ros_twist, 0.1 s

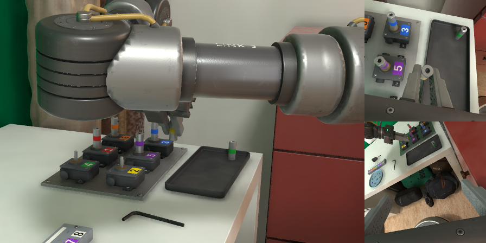R 452 78 1020, -8 81 -59, 93 -16 -34, 110. L 363 593 825, 63 -13 -76, -19 -98 0, 15. Camera -583 427 1098, 95 15 -26, 16 -99 3

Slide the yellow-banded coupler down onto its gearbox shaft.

right_twist: {linear: {x: 0.000, y: 0.000, z: 0.000}, angular: {x: 0.00, y: 0.00, z: 0.00}}
right_gripper: {position: 0.110}
left_twist: {linear: {x: -0.117, y: 0.080, z: 0.000}, angular: {x: 0.00, y: -0.01, z: 0.44}}
left_gripper: {position: 0.000}
